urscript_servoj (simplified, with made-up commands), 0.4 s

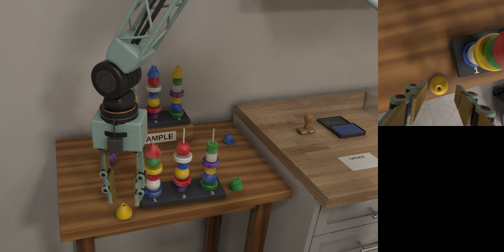R joints -47 55 93 -2 33 72, 614 610 70, 1 -2 -100, -40 -91 1, 56. Torso joints 252. Base. Camera -197 729 720, 83 -30 -47, -31 -95 5
servoj([-0.8138, 0.9531, 1.6201, -0.0315, 0.5778, 1.2560])
rq_move(173)
set_torso([0.252])
set_base([0.000, 0.000, 0.0000])

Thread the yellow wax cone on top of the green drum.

servoj([-0.8077, 0.9604, 1.6187, -0.0012, 0.5608, 1.2254])
